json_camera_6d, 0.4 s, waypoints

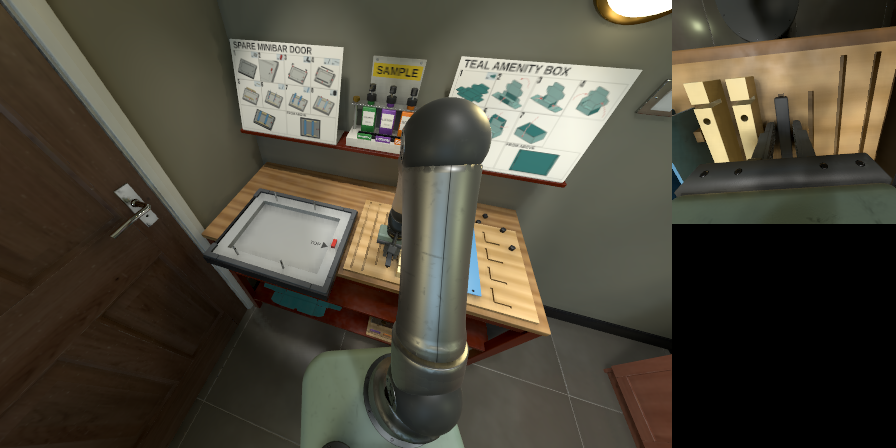R 192 107 794, 0 65 76, -95 -24 20, 25. Base. Camera 697, 0 -66 -75
{"arm": {"position": [0.192, 0.107, 0.794], "rotation": [-0.311, 0.718, -0.622, -0.950, -0.235, 0.204], "gripper": 0.025}, "base": [0.000, 0.000, 0.000]}

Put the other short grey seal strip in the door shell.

{"arm": {"position": [0.192, 0.109, 0.796], "rotation": [-0.311, 0.723, -0.617, -0.951, -0.232, 0.206], "gripper": 0.000}, "base": [0.000, 0.000, 0.000]}
